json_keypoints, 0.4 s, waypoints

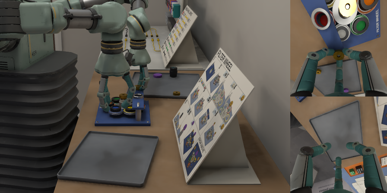R 457 -301 158, 0 0 -100, 69 -73 0, 46, tips 0 -31 146, 27 16 147, -27 15 146. L 446 105 78, 0 0 -100, -94 -33 0, 24, tips 0 20 146, 16 -12 146, -18 -8 146. Base. Camera 753 -1381 573, -17 93 -33, 98 19 1
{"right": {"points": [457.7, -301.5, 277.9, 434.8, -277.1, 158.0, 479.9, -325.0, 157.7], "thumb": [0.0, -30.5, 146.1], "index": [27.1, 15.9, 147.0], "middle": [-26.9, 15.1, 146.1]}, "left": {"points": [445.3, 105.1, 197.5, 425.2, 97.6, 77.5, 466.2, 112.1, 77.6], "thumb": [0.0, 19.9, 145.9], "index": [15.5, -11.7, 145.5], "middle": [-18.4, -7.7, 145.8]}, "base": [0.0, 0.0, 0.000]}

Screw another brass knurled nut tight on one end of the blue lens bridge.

{"right": {"points": [457.9, -301.4, 277.9, 435.0, -277.1, 158.0, 480.2, -324.9, 157.8], "thumb": [0.0, -29.9, 146.1], "index": [27.0, 15.9, 147.0], "middle": [-26.5, 14.9, 146.0]}, "left": {"points": [445.6, 105.8, 197.3, 431.7, 110.0, 77.3, 460.2, 101.2, 77.4], "thumb": [0.0, 6.1, 139.1], "index": [3.3, 5.7, 136.2], "middle": [2.7, -5.7, 136.2]}, "base": [0.2, -0.1, 0.000]}
